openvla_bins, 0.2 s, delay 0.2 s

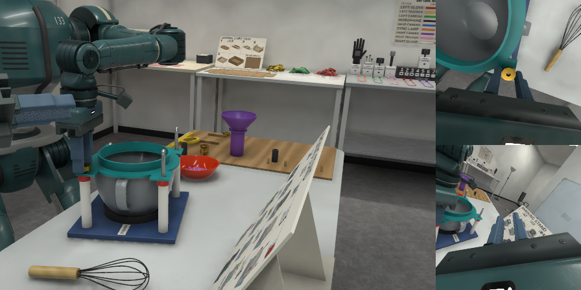R -222 -53 589, 79 -14 60, 47 -49 -73, 20. L -269 37 818, -5 96 29, -12 28 -95, 28. Base. Camera 439, 4 -96 -29

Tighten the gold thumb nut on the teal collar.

128 128 128 128 128 128 46 128 128 128 127 146 133 0 128 128 128
